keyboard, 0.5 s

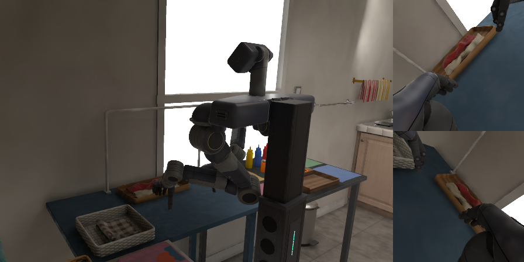R 56 586 1430, -16 98 7, -89 -18 42, 96, tips 15 -12 123, 21 105 124, 4 106 125, -13 107 122, -28 104 102. L -110 601 1284, -6 99 15, 37 16 -91, 96, tips 15 12 123, 21 -106 124, 4 -106 125, -13 -106 121, -28 -104 102. Base. Camera 706, 1 22 98, 100 -4 0

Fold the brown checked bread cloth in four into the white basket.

R> d22 f7 w21 e2 L> d17 f12 w2 q5
